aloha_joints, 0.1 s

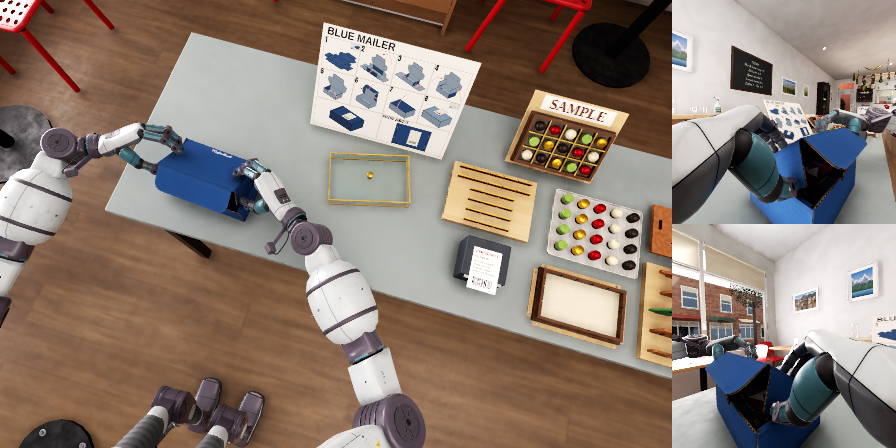R joints 49 40 -52 96 111 -17 -28, 703 2 916, 9 79 -61, 77 33 54, 53, tips 21 23 153, 30 95 154, 6 97 154. L joints 37 33 -11 80 111 -62 -42, 723 223 912, -1 -79 -61, -73 43 -54, 54, tips 22 -23 153, 30 -96 155, 6 -98 155. Torso joints 519. Base. Camera 375 -328 1936, 29 6 -96, 29 -96 2
[0.650, 0.572, -0.191, 1.398, 1.931, -1.082, -0.742, 0.45, 0.022, -0.023, 0.153, 0.030, -0.096, 0.155, 0.006, -0.098, 0.155, 0.859, 0.699, -0.907, 1.684, 1.939, -0.293, -0.486, 0.44, 0.021, 0.023, 0.153, 0.030, 0.095, 0.154, 0.006, 0.097, 0.154, 0.519, 0.000, 0.000, 0.000]

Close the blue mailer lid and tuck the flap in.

[0.711, 0.629, -0.265, 1.407, 1.863, -1.106, -0.582, 0.59, 0.021, -0.009, 0.153, 0.030, -0.103, 0.154, 0.005, -0.102, 0.154, 0.978, 0.758, -1.049, 1.704, 1.863, -0.271, -0.287, 0.40, 0.022, 0.025, 0.153, 0.030, 0.092, 0.154, 0.006, 0.094, 0.154, 0.518, 0.000, 0.000, 0.001]
